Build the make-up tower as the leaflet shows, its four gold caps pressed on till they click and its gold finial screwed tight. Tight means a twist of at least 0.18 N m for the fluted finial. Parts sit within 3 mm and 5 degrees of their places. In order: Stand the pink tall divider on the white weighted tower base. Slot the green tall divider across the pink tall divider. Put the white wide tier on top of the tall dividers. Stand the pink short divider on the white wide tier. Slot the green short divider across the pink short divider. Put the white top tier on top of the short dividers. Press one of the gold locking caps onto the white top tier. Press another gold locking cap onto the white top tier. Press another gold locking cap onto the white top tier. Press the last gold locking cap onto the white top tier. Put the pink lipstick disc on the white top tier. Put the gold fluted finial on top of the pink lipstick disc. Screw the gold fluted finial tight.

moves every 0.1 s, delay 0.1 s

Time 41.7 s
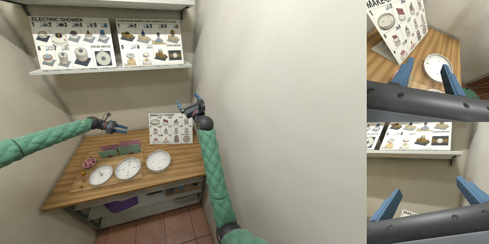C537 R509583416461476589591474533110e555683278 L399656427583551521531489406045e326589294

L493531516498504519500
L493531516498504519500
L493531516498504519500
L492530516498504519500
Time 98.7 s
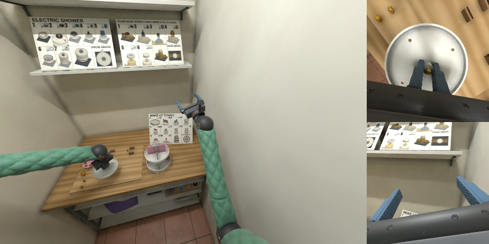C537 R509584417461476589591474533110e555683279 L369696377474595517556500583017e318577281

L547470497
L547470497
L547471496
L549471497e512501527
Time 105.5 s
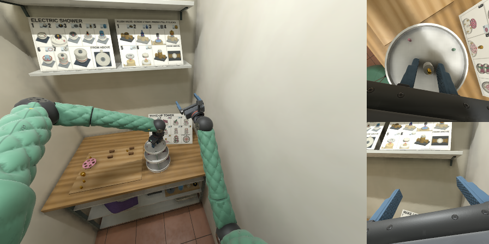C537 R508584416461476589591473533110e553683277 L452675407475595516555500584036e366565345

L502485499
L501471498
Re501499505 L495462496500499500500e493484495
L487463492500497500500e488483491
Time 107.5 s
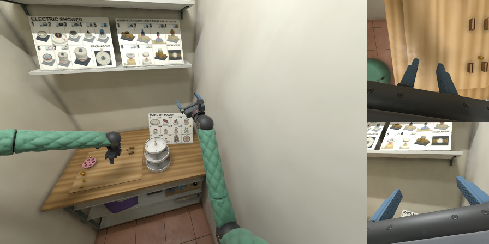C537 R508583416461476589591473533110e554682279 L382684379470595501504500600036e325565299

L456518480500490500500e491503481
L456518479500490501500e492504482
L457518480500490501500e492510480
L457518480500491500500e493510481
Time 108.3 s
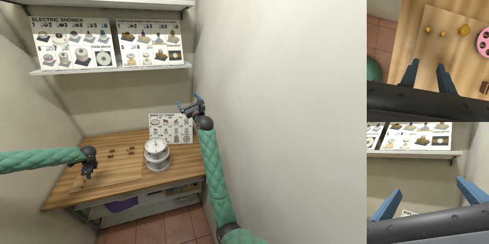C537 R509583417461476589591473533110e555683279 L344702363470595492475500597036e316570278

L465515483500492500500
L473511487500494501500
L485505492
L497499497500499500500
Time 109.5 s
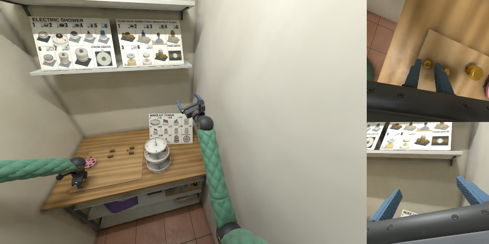C537 R509584417461476589591473533110e555683279 L326720356471595489462500593027e317574280

L501505499
L501500498500500500500
hold
L501497499500500500473
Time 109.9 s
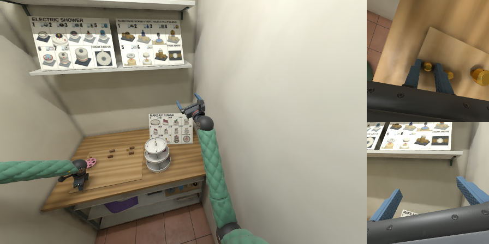C537 R509584417461476589591473533110e555683279 L326725356471595489462500593027e318576281

hold
hold
hold
hold
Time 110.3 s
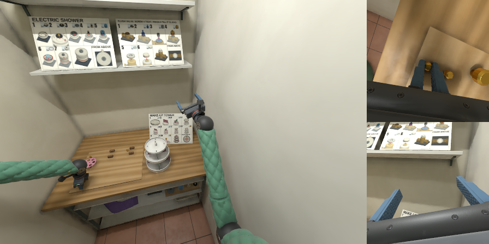C537 R509584417461476589591473533110e555683279 L326725356471595488462500593014e318576282

hold
L501485498
L502471499500501500500
L509461501500503500500
L520457504500507500500
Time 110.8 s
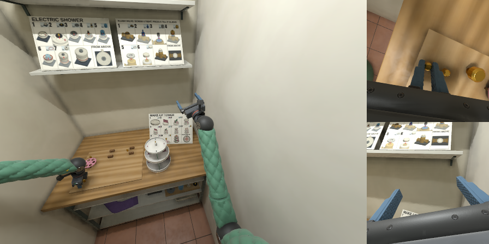C537 R509584417461476589591473533110e555683278 L326719356471595489463500593014e316574277

L534464508500512500500
L543474511500516500500e503497511
L548480513499518500500e506498520
L549481513500519500500
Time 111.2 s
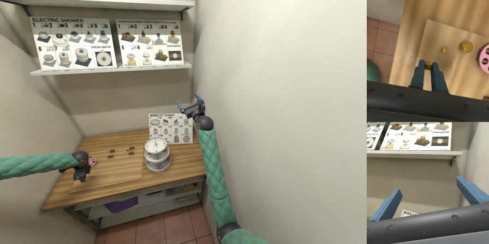C537 R509583417461476589591473533110e556683279 L339704359470595494479499598014e315570274

L549481512500519500500
L549480511500518500500
L549479512500518500500
L549480511500518500500e510498527
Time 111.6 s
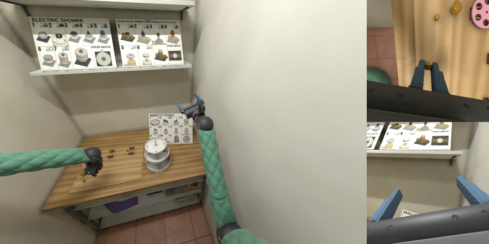C537 R509584417461476589591474533110e555683278 L359697364469595502507500600014e316570279

L549481512500518500500
L549480513500518500500
L548481512500518500500
L549480512500519500500e513497529
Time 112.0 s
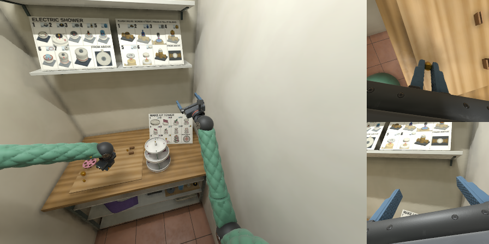C537 R509583417461476589591474533110e555683279 L380688370471595511533500594014e320569289

L549480511500518500500e515496531
L549479512500518500500e516496531
L550480512500518499500e517496531
L550480512500518499500e519496532
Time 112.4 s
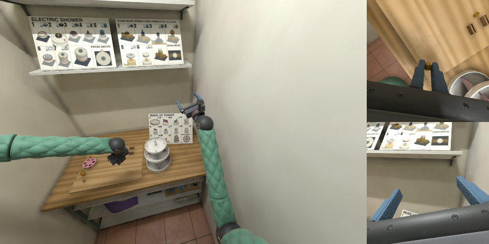C537 R509583417461476589591474533110e554683279 L401680375474595518558500581014e326567300

L549480511500518500500e520496532
L549480511500518500500e522497532
L550480512500519500500e524495533
L550480511500519500500e525493533
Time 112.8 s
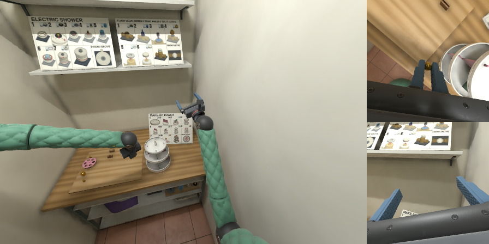C537 R508584417461476589591474533110e554683278 L422673380480595524578500563014e333565312

L550481511500518500500e524494531
L551480511500518500500e526495531
L549481511500518500500e527493530
L546486510500517499500e527495528
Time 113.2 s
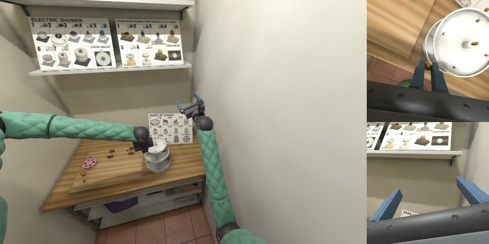C537 R508583416461476589591474533110e554683278 L443665385488595529592500539014e344562325

L532500506500511499500e521501520
L514513502500505500500
L504511499
L500503498
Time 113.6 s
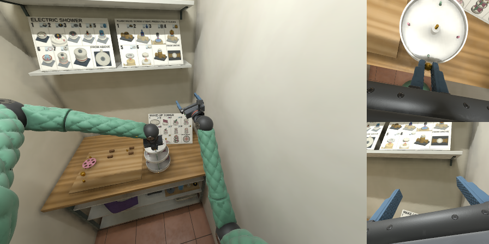C537 R508584416461476589591474533110e553683278 L457665388493595530598500522014e352562333

L500499498
hold
L502499499
L501502502
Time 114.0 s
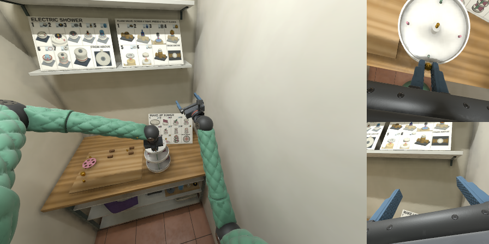C537 R508583416461476589591473533110e554683278 L457666388493595530598500522014e352562334

L500505506
L499508508501500500500
L499510508
L499510504
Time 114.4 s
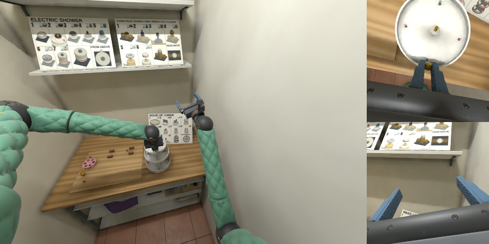C537 R508584416461476589591474533110e553683278 L456668391493595530598500522014e353563334

L500508501
L501506499
L502504499e504502504
L501502499e505502504
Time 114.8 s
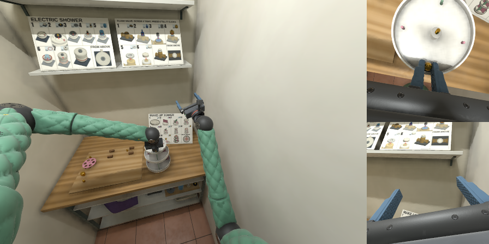C537 R508583416461476589591473533110e554683278 L456673392493595531598500522014e354566335

Le504502503
hold
hold
L500501498
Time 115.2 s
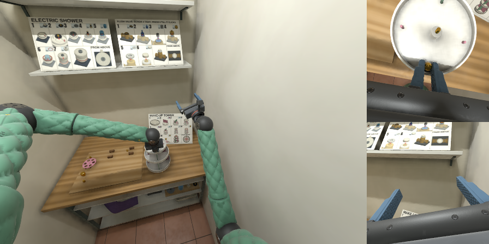C537 R508584416461476589591473533110e554683278 L456674392493595531598500522014e354566335

L500503498
L500504498
L501506499
hold
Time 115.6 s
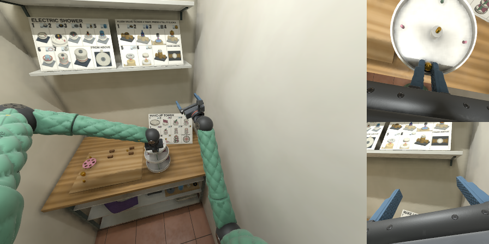C537 R508584417461476589591473533110e554683278 L456674393493595531598500522014e354566336

L500505499
L500503499
L500502499
L500500499
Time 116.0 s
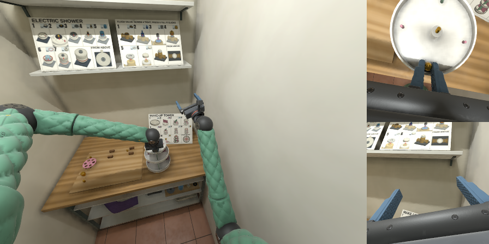C537 R508584417461476589591473533110e554683279 L456674393493595531598500522014e354566336

L500499499
hold
L501499498
hold
hold
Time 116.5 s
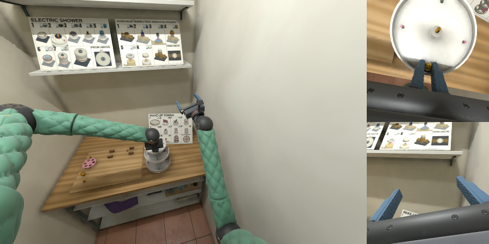C537 R508584416461476589591474533110e554683278 L456674392493595531598500522014e354566335

L501499498500500500514
L501499498500500500509
hold
hold
hold
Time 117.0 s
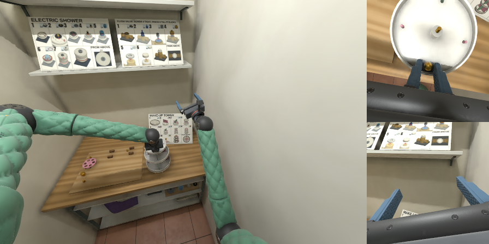C537 R508584416461476589591473533110e554683278 L456674392493595531598500522023e354566335

hold
L500485499
L497473498500499500506e496487497
L482473495500493500500e488488489
L465482491500487500510e480495480
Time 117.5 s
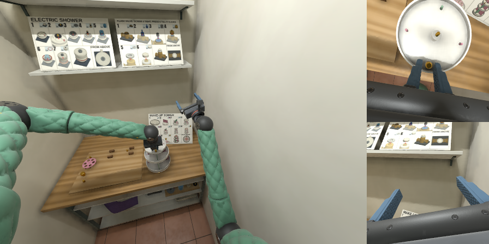C537 R508584416461476589591474533110e554683278 L455667392493595531597499524023e352563333

L453491490500483500500e475499474
L451500489500482500503e478503475
L452507489500482501500e478505475
L453512489500482501500e482509477
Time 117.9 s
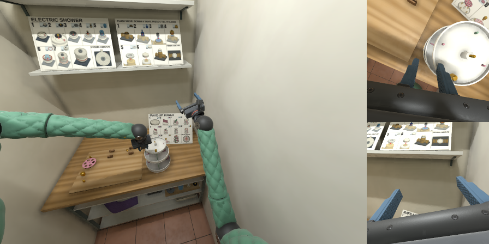C537 R508583416461476589591473533110e554683278 L434665389486595528588499547036e341561322

L453516489500482500500e483508477
L452518489500482500500
L453517489500483501500
L453517489500483501500
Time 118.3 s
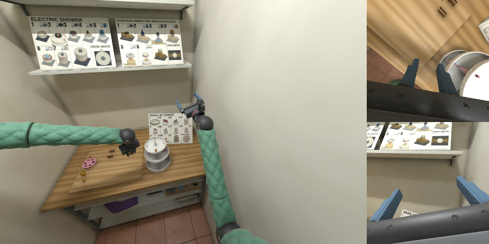C537 R508583416461476589591474533110e554683279 L411674384478595522570500571036e330565307

L452518488500482500500e489505481
L452518488500482500500
L454518489500482501500
L453519488500482501500
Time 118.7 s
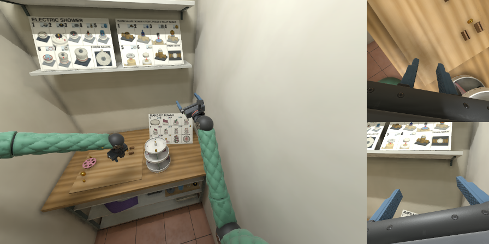C537 R508583417461476589591473533110e555683279 L392681381473595516551500586036e325566300

L453518489500482500500
L453518489500482500500e494504487
L454517488500483501500e496502491
L453518488500483501500e496502491
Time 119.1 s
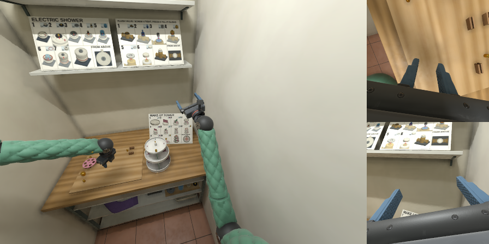C537 R509584417461476589591473533110e555683279 L369692376469595507523500597036e320569289

L454518489500482500500
L453518488500482500500
L454517488500483501500
L453517488500482501500
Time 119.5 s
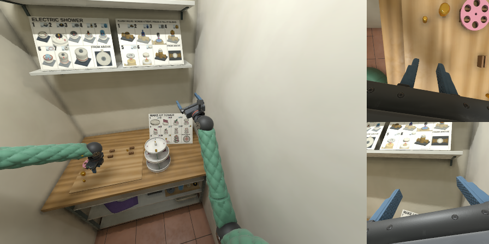C537 R509583417461476589591473533110e555683279 L351699372469595499500501600036e318570284

L452517489501482501500e501504502
L455517489501483500500
L462514490500485500500
L472510492500489500500
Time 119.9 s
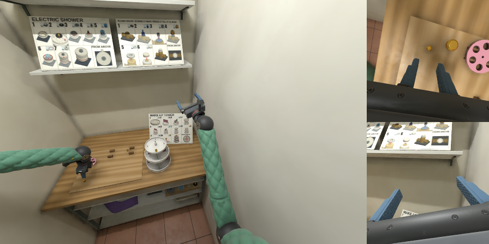C537 R509583417461476589591473533110e555683279 L330707368470595491473500596036e317571281

L485505495500494501500
L495500497
hold
hold
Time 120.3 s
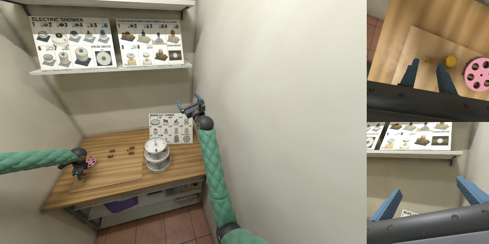C537 R509583417461476589591473533110e555683279 L324710367470595489466500594036e317572281

L500508499500500500495
L499518499500500500491
L499525498
L498526498501500500500
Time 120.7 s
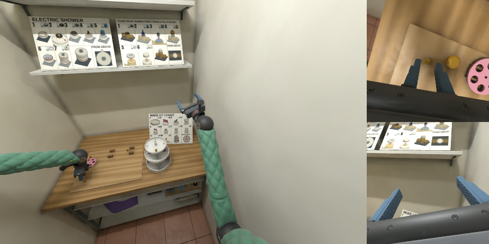C537 R509583417461476589591473533110e555683279 L324715367470595489466500594027e318574283

L500521498
L501513498
L501505498
Le506503513
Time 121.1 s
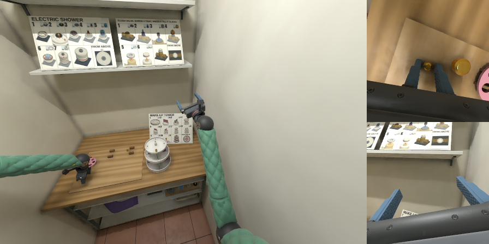C537 R509583417461476589591473533110e555683279 L324724366470595489466500594027e321578287

hold
L502497500500500500473
L501499498
hold
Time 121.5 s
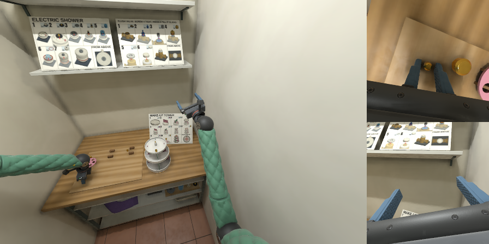C537 R509584417461476589591474533110e555683279 L324725367470595489466500594027e321578289

hold
hold
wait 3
L501484499
L502470500
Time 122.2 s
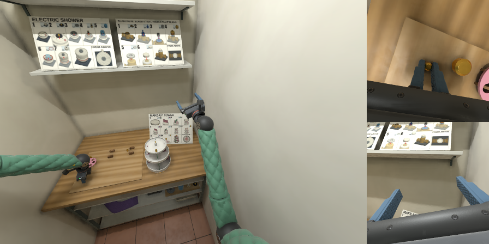C537 R509584417461476589591473533110e555683279 L324725367470595489466500594014e321578289

L509460502500503500500
L519457506500507500500
L531464512500512500500
L541474517500516500500
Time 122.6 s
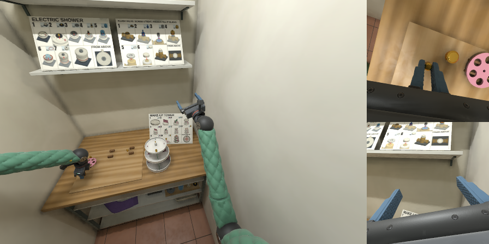C537 R509583417461476589591473533110e556683279 L328710368470595491471500596014e318572281

L546478521500517501500e508499521
L548479521500518500500e509496524
L546478519499518500500
L546478518500518500500
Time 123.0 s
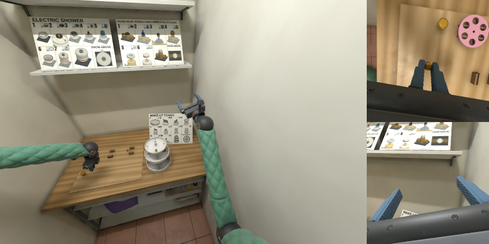C537 R509584417461476589591474533110e555683279 L346700376468595499495500600014e319570286

L547478518500518500500
L548478518500518500500
L547478519500517500500e513497527
L546479518500517500500e514496528
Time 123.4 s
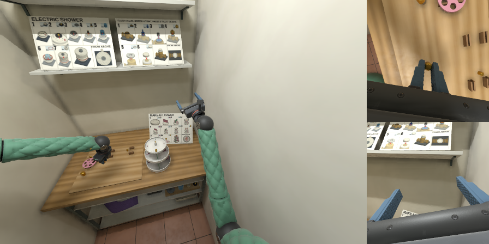C537 R509583417461476589591473533110e555683279 L366690385469595507523500597014e322569293

L547479519500518500500e514496527
L547479519500518500500e516496529
L547478518500518499500
L548477519500518499500
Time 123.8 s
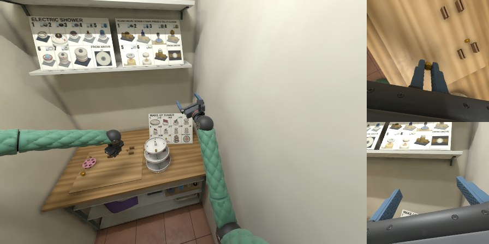C537 R509583417461476589591474533110e554683279 L386682393472595515547500588014e327566303

L547478518500517500500
L548478518500518500500e521493531
L549478519500518500500
L548478519500517500500
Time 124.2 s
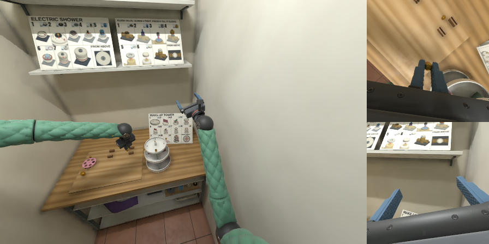C537 R508583416461476589591474533110e554683279 L409672402478595522572500570014e336562316

L548479518500518500500
L547481518501518499500e525494529
L548484518501518499500e527493530
L549487518500518500500e530496531
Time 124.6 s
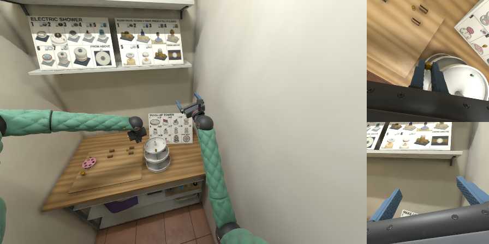C537 R508583416461476589591474533110e554682278 L429664410485595528587500548014e346559327

L550490518500519500500e532499531
L548492518500518500500
L530504510500511500500
L514515503501505500500
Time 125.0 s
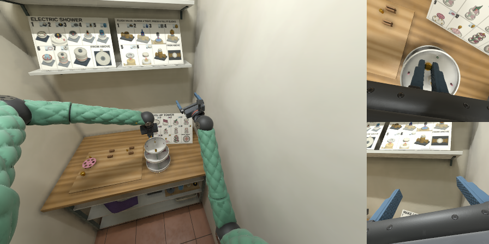C537 R508583416461476589591474533110e553683278 L447661417491595530596500526014e355558336

L503512499
hold
L500499498
hold
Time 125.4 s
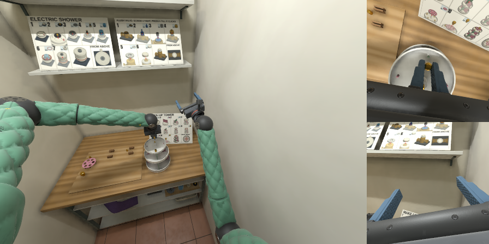C537 R508583416461476589591473533110e553683278 L450666418493595531598500522014e357561338

hold
hold
L500501502
L499505505
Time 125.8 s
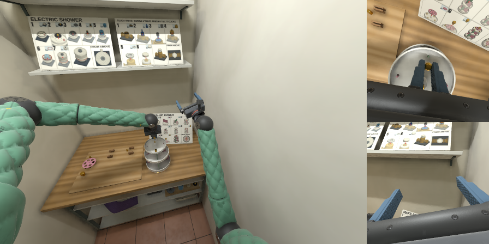C537 R508583416461476589591474533110e553683278 L450666418493595531598500522014e357561338

L498508508
L498510509500500500500
L500509506
L501508501e509504507
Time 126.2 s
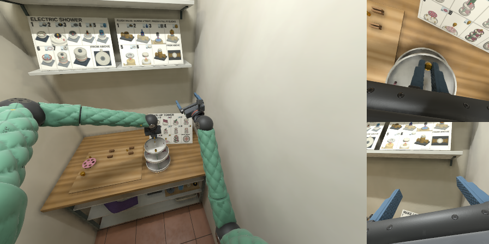C537 R508583416461476589591473533110e553683278 L449670422493595531598500522014e359563339

L501506498e508505506
L501504499
hold
hold
